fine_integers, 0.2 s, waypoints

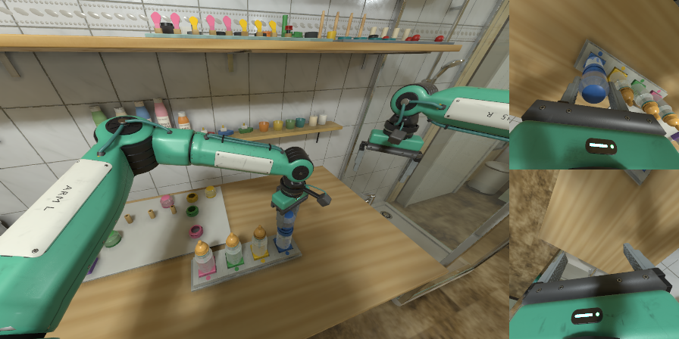R 581 -364 1167, 0 0 -100, 47 88 0, 110. L 515 -93 1025, 0 1 -100, -63 77 0, 52. Base. Camera 145 0 1460, 83 2 -55, 3 -100 0
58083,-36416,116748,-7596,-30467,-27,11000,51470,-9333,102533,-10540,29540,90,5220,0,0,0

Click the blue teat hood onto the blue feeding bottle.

58069,-36413,116756,-7596,-30470,-10,11000,51377,-9391,101942,-10540,29542,86,4204,25,-4,0
